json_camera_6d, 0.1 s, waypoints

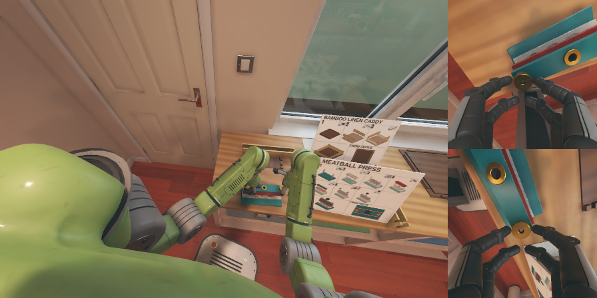R 309 198 738, 7 61 79, 43 -73 53, 34, tips 18 -26 147, 18 24 147, -18 11 143, -18 -12 143. L 108 193 739, -4 63 78, 86 42 -30, 34, tips 19 25 146, 18 -25 146, -18 -12 143, -18 11 142. Base. Camera 1619, 0 -59 -81
{"right": {"position": [0.309, 0.198, 0.738], "rotation": [-0.902, -0.302, 0.309, 0.427, -0.732, 0.531], "gripper": 0.034, "thumb": [0.018, -0.026, 0.147], "index": [0.018, 0.024, 0.147], "middle": [-0.018, 0.011, 0.143], "ring": [-0.018, -0.012, 0.143]}, "left": {"position": [0.108, 0.193, 0.739], "rotation": [0.511, -0.656, 0.556, 0.859, 0.416, -0.299], "gripper": 0.034, "thumb": [0.019, 0.025, 0.146], "index": [0.018, -0.025, 0.146], "middle": [-0.018, -0.012, 0.143], "ring": [-0.018, 0.011, 0.142]}, "base": [0.000, 0.000, 0.000]}

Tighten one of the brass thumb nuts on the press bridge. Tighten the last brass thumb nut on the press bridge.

{"right": {"position": [0.311, 0.193, 0.741], "rotation": [-0.990, -0.059, 0.132, 0.125, -0.803, 0.583], "gripper": 0.042, "thumb": [0.018, -0.029, 0.147], "index": [0.018, 0.027, 0.147], "middle": [-0.018, 0.024, 0.146], "ring": [-0.018, -0.024, 0.146]}, "left": {"position": [0.113, 0.196, 0.738], "rotation": [0.214, -0.748, 0.628, 0.977, 0.175, -0.124], "gripper": 0.042, "thumb": [0.019, 0.030, 0.146], "index": [0.018, -0.028, 0.146], "middle": [-0.018, -0.024, 0.146], "ring": [-0.018, 0.024, 0.145]}, "base": [0.000, 0.001, -0.001]}
